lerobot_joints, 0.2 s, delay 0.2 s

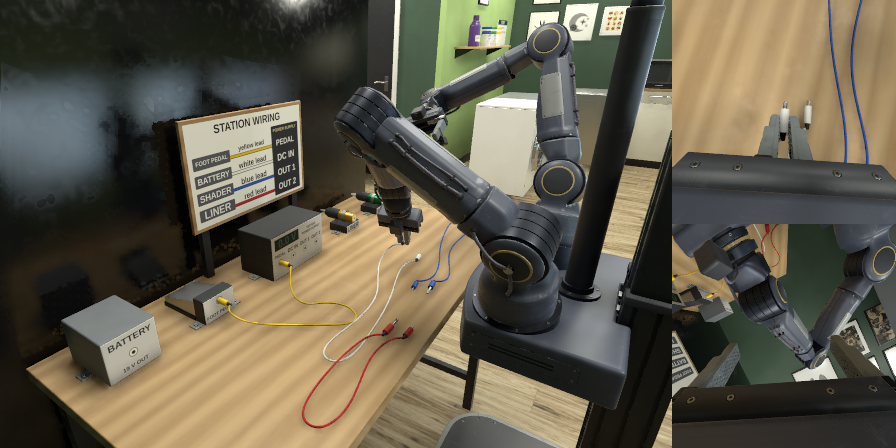R joints 2 17 -1 102 51 84 85, 396 -72 1167, -16 94 -31, -93 -4 36, 110. L joints -1 53 33 110 -54 23 -12, 412 -81 886, 8 -49 -87, -99 -15 0, 10. Torso joints 529. Base. Camera -54 914 1398, 53 -75 -39, -82 -57 -1
{"right_j1.pos": 2.2, "right_j2.pos": 16.7, "right_j3.pos": -1.2, "right_j4.pos": 102.2, "right_j5.pos": 50.6, "right_j6.pos": 83.6, "right_j7.pos": 84.6, "right_grip.pos": 100, "left_j1.pos": -0.9, "left_j2.pos": 53.2, "left_j3.pos": 32.5, "left_j4.pos": 109.6, "left_j5.pos": -54.1, "left_j6.pos": 22.9, "left_j7.pos": -11.9, "left_grip.pos": 9, "t1.pos": 529.4, "forward.pos": 0.0, "left.pos": 0.0, "turn_left.pos": 0.0}

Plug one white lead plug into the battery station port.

{"right_j1.pos": 2.2, "right_j2.pos": 16.6, "right_j3.pos": -1.2, "right_j4.pos": 102.2, "right_j5.pos": 50.6, "right_j6.pos": 83.6, "right_j7.pos": 84.6, "right_grip.pos": 100, "left_j1.pos": 4.2, "left_j2.pos": 48.1, "left_j3.pos": 32.1, "left_j4.pos": 113.5, "left_j5.pos": -52.8, "left_j6.pos": 21.0, "left_j7.pos": -11.5, "left_grip.pos": 0, "t1.pos": 529.5, "forward.pos": 0.0, "left.pos": 0.0, "turn_left.pos": 0.0}
